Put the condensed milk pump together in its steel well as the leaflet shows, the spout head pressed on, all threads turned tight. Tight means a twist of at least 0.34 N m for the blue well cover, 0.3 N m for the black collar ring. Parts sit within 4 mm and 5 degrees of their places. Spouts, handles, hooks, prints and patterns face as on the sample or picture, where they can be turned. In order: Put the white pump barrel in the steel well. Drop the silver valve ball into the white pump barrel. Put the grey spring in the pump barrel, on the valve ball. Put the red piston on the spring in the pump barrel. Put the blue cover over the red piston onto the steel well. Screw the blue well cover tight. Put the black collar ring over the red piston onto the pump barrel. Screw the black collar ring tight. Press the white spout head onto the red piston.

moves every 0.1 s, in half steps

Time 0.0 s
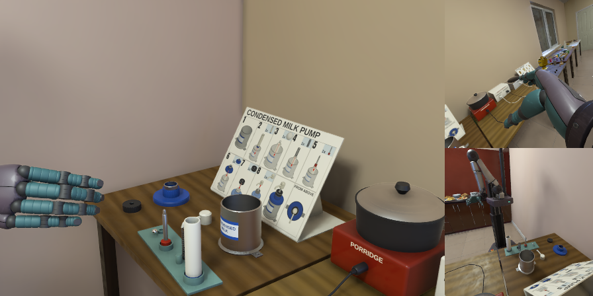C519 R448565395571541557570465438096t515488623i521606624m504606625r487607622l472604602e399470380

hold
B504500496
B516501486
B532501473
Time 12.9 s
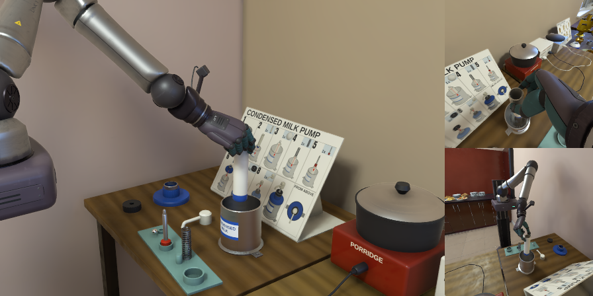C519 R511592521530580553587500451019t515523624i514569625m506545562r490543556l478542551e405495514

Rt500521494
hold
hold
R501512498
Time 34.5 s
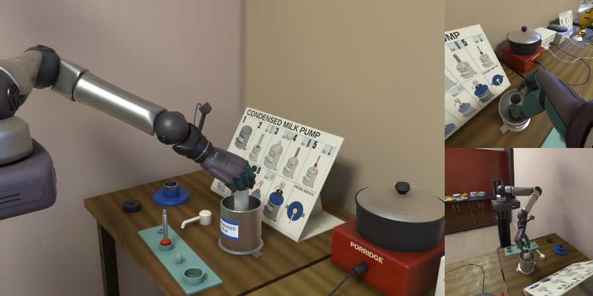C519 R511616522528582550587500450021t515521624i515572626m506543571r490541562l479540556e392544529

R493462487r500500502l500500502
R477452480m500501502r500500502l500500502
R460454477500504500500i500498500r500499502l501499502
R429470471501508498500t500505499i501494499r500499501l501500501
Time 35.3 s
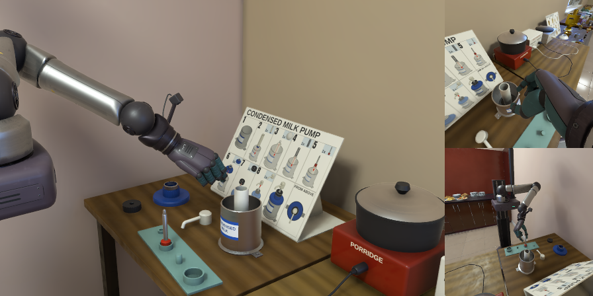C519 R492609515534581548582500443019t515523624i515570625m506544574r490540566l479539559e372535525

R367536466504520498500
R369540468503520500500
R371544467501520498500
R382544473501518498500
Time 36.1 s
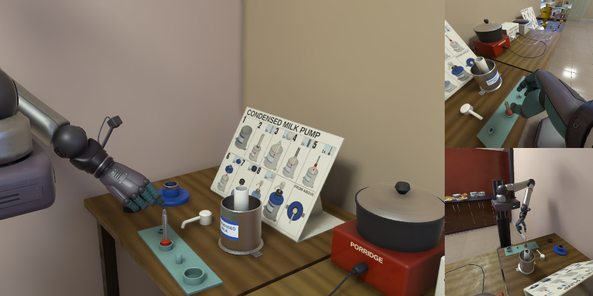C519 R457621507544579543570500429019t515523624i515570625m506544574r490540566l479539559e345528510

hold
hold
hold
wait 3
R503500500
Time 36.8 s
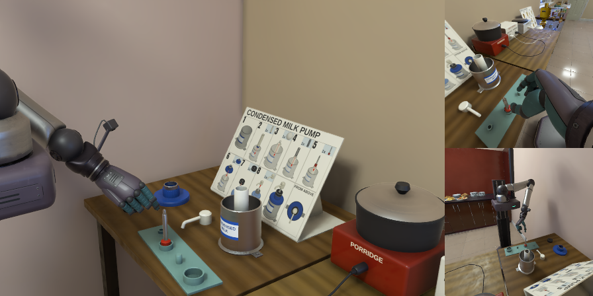C519 R455623507544579543570500429019t515523624i515570625m506544574r490540566l479539559e344528509

hold
hold
hold
hold
R510520510
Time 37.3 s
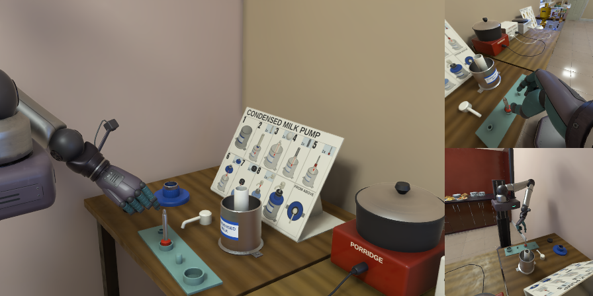C519 R456623507544579543570500429019t515523624i515570625m506544574r490540566l479539559e345528509

R520538520
R528556529
R533560530
R531554526
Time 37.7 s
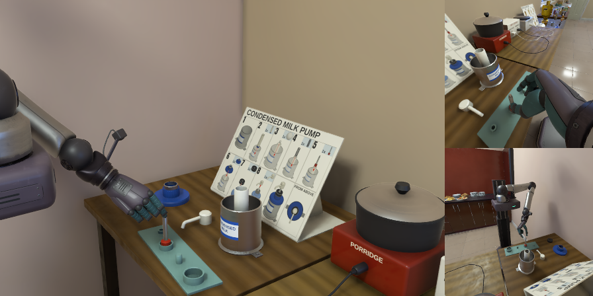C519 R459630511544579543570500429019t515523624i515570625m506544574r490540566l479539559e348535513

R524544521
R516528512
hold
hold
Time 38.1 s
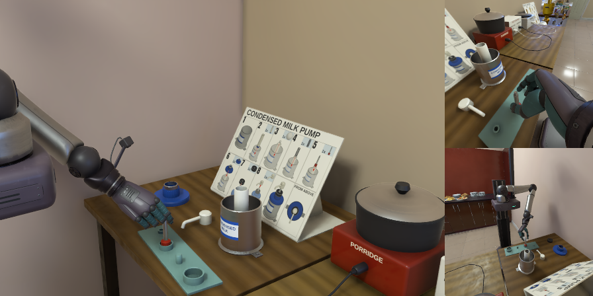C519 R462636514544579543570500429019t515523624i515570625m506544574r490540566l479539559e352540516

R501500498t500505500i500496500
hold
Ri500496500
Rt500504500i500496500
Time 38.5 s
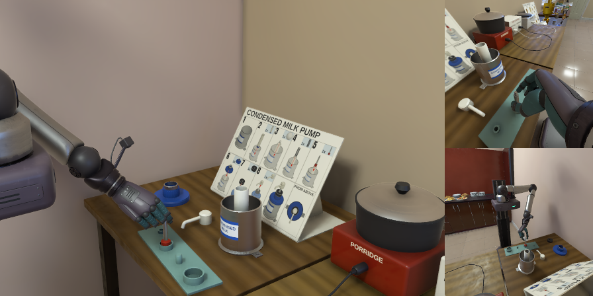C519 R462636514544579543570500429012t515528624i515566625m506544574r490540566l479539559e352541516

Rt500504500i500496500
Ri500496500
Rt500504500i500495500
Rt500504500i500495500
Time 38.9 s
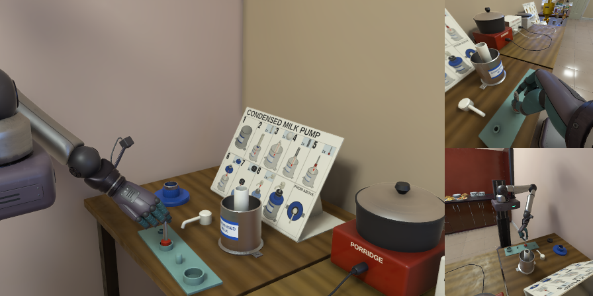C519 R462636514544579543570500429005t515532624i515561625m506544574r490540566l479539559e352540516

Rt500504500i501495500
Rt500504500i501495500
Rt500501500i500499500
Rt501506498i501493498m500500499r500500499
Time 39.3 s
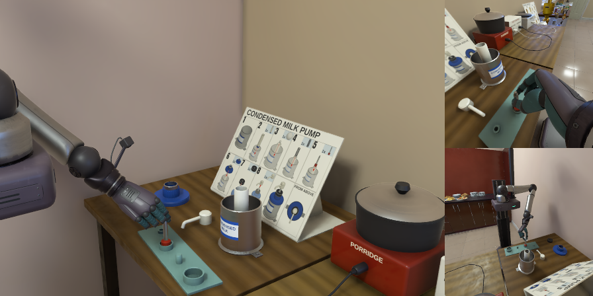C519 R462636514544579543570500429002t515534625i516559626m506544574r490540566l479539559e352540516

Rt501513495i502487494m500500497r500500497l500500497
Rt502517494i503484493
Rm500500497r500500497
Ri503484494m500500497r500500497l501501498
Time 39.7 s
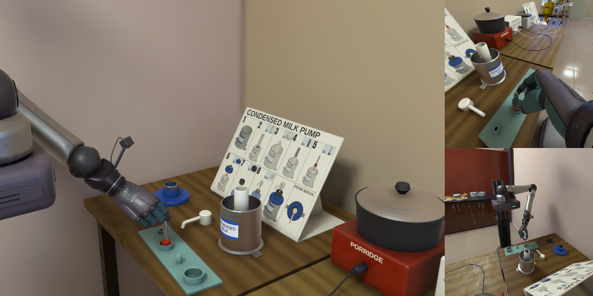C519 R462636514544579543570500429000t515536624i517557625m506544571r490540562l479540556e352540516

Rm500500497l501501498
Rm500500497r500500497l501501498
Rm500500497r500500497l500500498
hold
Rm500500497r500501498l500500498
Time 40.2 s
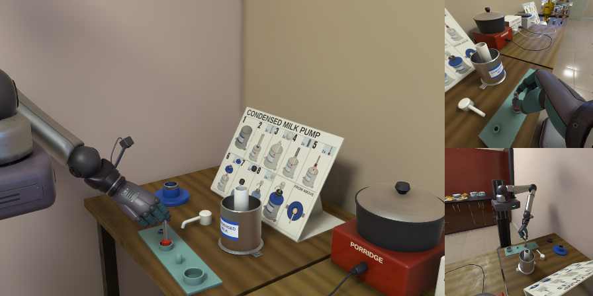C519 R462636514544579543570500429000t515536624i517557625m507544567r490540559l479540554e352540516

R501488498
R501470498
R506442499m500501498r499501499l500501499
R513414500500496500500
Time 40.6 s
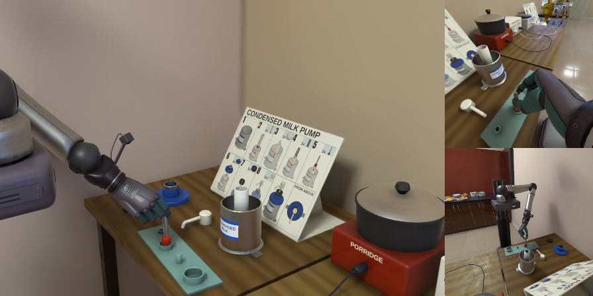C519 R463632515544579543570500429000t515536624i517557625m507544564r490541557l479541552e352537516

R527392501500492500500
R548380504500488500500t503517494i501485494r500501499
R566378505500486500500
R581382509500484500500
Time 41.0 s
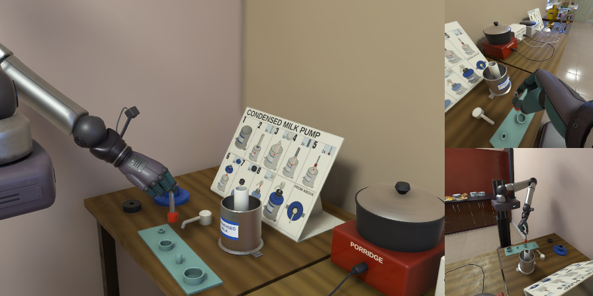C519 R467617515542579545573500432000t515536624i516557625m507545563r490542557l478542551e355523515

R593388510500482500500
R602394512501482498500
R610402514503482500500
R619412515503482500500
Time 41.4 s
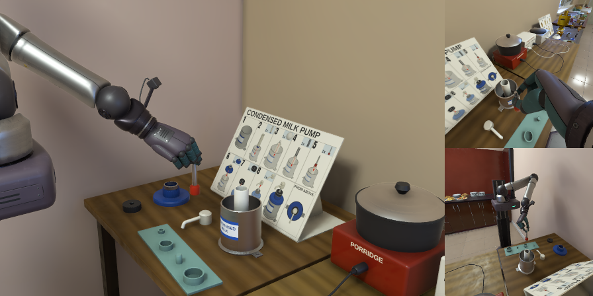C519 R484597518537579549580500440000t515536624i516557625m507545563r490542556l478542551e366515518

R623428513501484498500
R625448515501484498500
R610478514500486500500
R588512510500488500500
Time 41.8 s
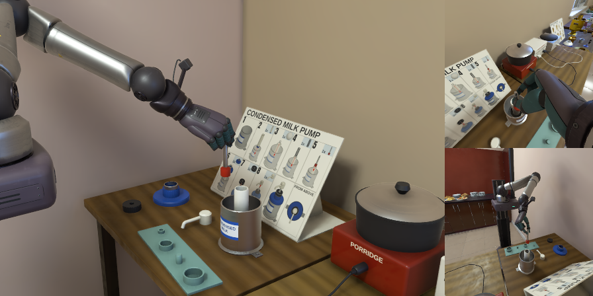C519 R503588521532579552585500447000t515536624i516557625m507545563r490542556l478542551e383514523

R559536505
R533546500501496498500
R514538498
hold
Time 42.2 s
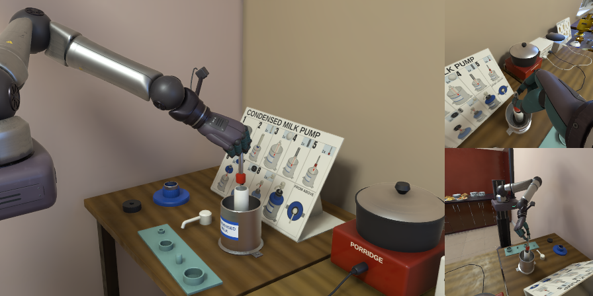C519 R511594522530579553587500450000t515536624i516557625m507545563r490542556l478542551e390524527

hold
hold
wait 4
R498498496
R496498495
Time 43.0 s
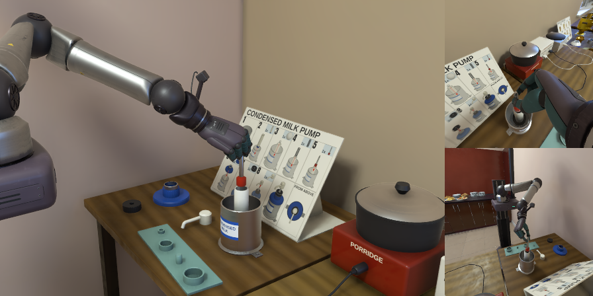C519 R511596522531579553587500450000t515536624i516557625m507545563r490542556l478542551e390526527

hold
R498498496
hold
hold
R500506497
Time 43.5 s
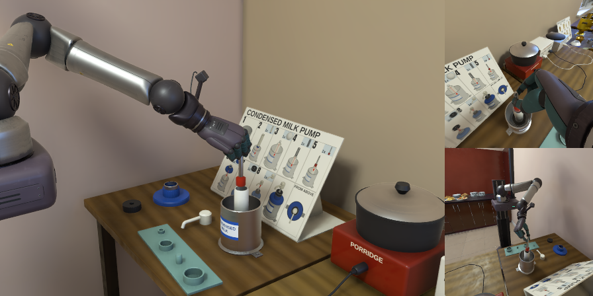C519 R511595522531579553587500450000t515536624i516557625m507545563r490542556l478542551e390526527

R500514497
R500520497
R500524497
R500528497
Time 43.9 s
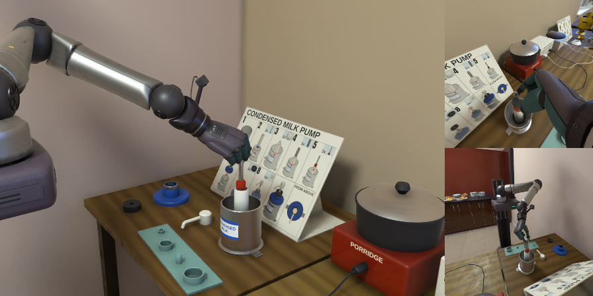C519 R511599522531579553587500450000t516536624i516557625m507545563r490542556l478542551e390529528

R500536497
R500548497
R498560499
R498558499
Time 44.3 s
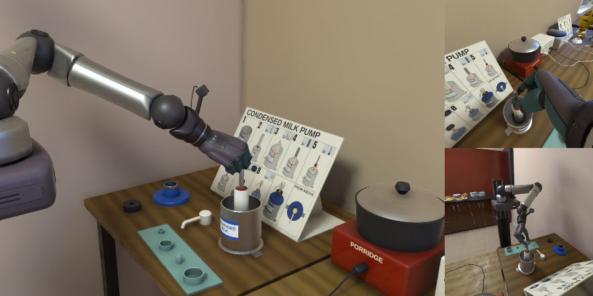C519 R511605522531578554587500450000t517536624i516557625m507545563r490542556l478542551e390535528

R498552499
R498542499
R498534499
R498524499
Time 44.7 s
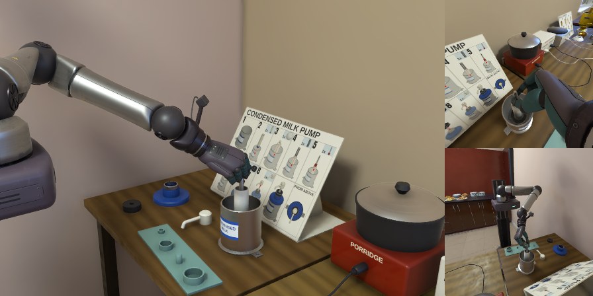C519 R511611522531579554587500450000t518536624i516557625m507545563r490542556l478542551e390542529

Rt499516494r500501499
hold
hold
hold
R498506499t498515495i502490497
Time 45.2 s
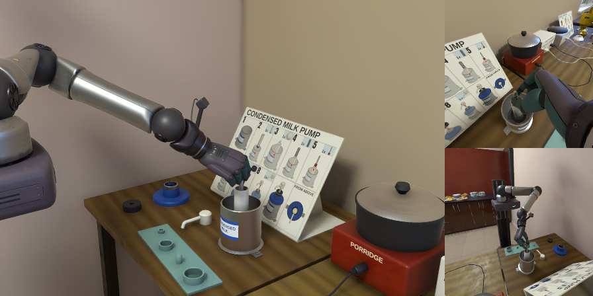C519 R511611522531579554587500450000t518536624i516557625m507545563r490543556l478542551e390543529

Rt497502500i500503501m500495508r500500501
Rt496479504i502525504m498505538r500499502l500500501
Rt498463502i505539501m498538559r500498506l500500503
R500500497t500457498i507539498m497561551r500498508l501497504
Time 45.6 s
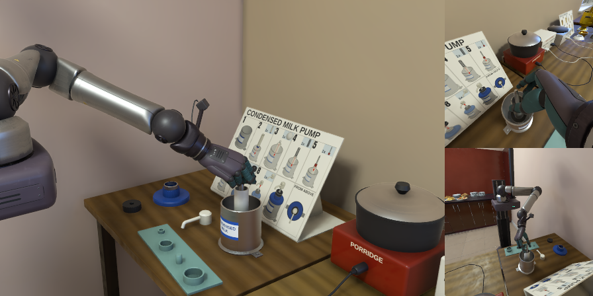C519 R511613522531579553587500450029t515519628i517579629m505548600r490542558l478541552e390544529

Rt501469495i506524496m498551526l500498504
Rt500483496i503513497m503526504r500499504
Rm503513499r500500502l500500502
Rr500500502
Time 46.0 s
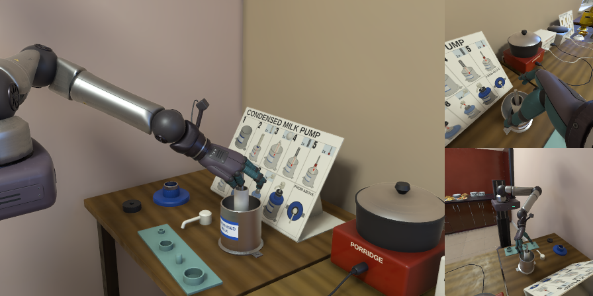C519 R511612522531579553587500450096t515488623i523606624m506603625r490540565l478539557e390544529

Rl501500502
Rm500502500
Rl500500502
hold
Rl500500501
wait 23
R496478492
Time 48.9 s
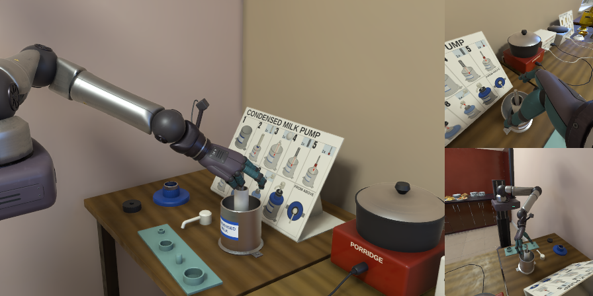C519 R511612522531579553587500450096t515488623i523606624m506606625r490540566l479539559e390544529

R489458484
R469446481499496502500
R445448480495494504500t500510501i500492501m500494500
R410460489488488506500i500486501m500488500
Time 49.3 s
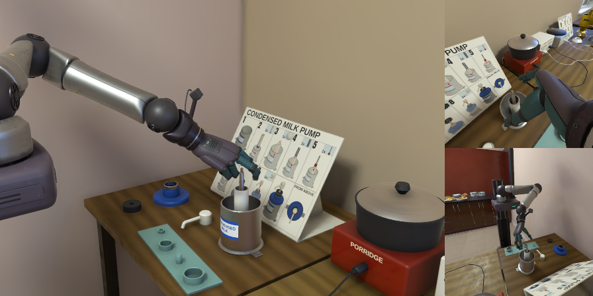C519 R505605520529580553588500452094t515493624i523601625m506603625r490540566l479539559e387538528

R382476500484484508500t500509501i500491501m500488500
R365494515480480510500t500506500i501496500m500495500
R360508529477478510500t500504501
R364522547474476511500t500508501i500496500m500498500r500500499l500500499
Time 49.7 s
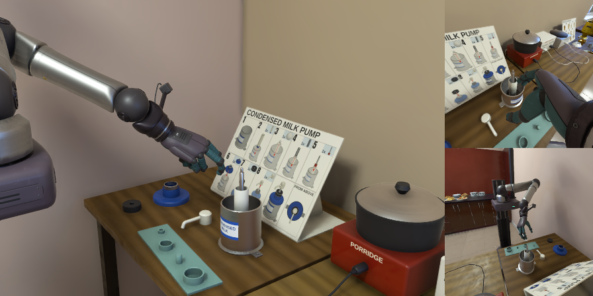C519 R484604522520587546592500461079t515501624i524594626m506595625r490540566l479539559e371528523

R372530559474476511500t500501500i500498500l501500500
R391532567477478510500t500506500m500497500
R412532569480480507500t500497500m500499500l500500501
R428534568481482505500
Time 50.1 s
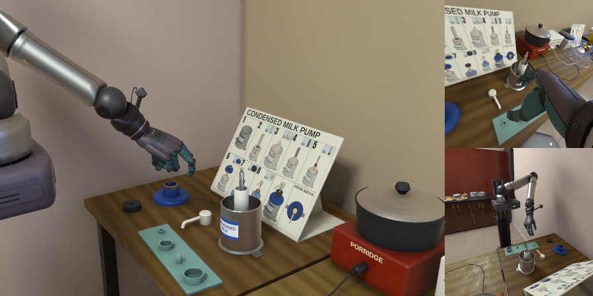C519 R467610532510593536596500472073t515504625i524592626m506593625r490540566l479539559e363513516

R443530572485482503500
R453524578488484503500r500500501
R461518581488484503500
R464522586485484503500
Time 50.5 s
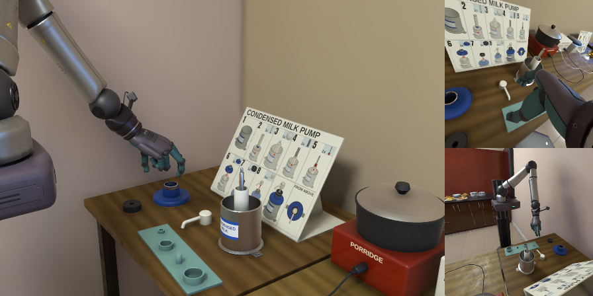C519 R459615544506596529598499481076t515501625i524592626m506593625r490540566l478539560e385492512

R465534602482482504500
R469544620476480505500
R479552633475478503500
R492552640474478505500
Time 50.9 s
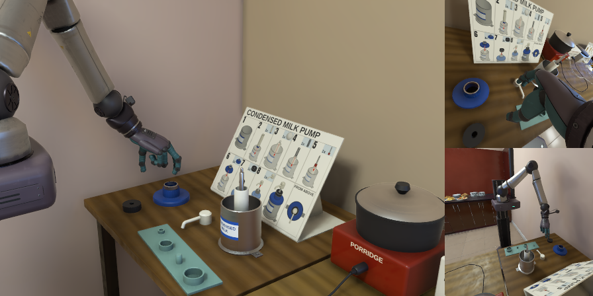C519 R455622563502599517600499492076t515501625i524592626m506593625r490540566l478539560e402494514

R505552642475476503500e579596545
R514548637476478502500e567608544
R521546627480480500500e554616541
R524540604484484501500e542610534
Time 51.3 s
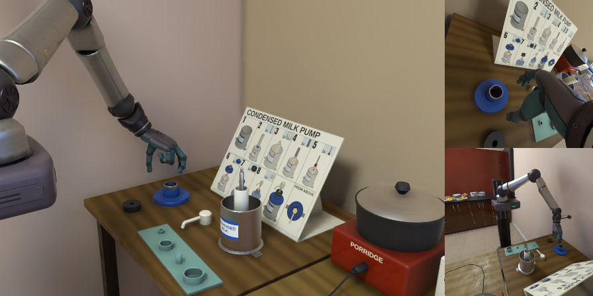C519 R457630585500600503600500503076t515501625i524592626m506593625r490540566l478539560e414510521

R522534577490490500500e529590522
R516524548
hold
hold
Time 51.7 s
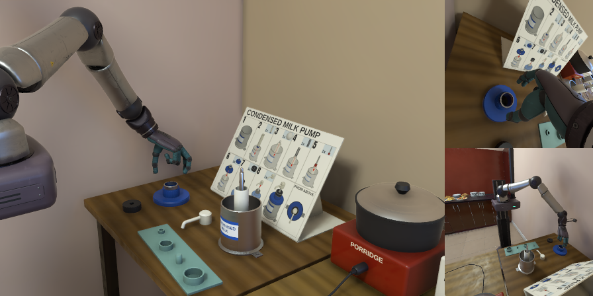C519 R459634593500600499600500506076t515501625i524592626m506593625r490540566l478539560e418522524

hold
hold
hold
R498522499
R497548498
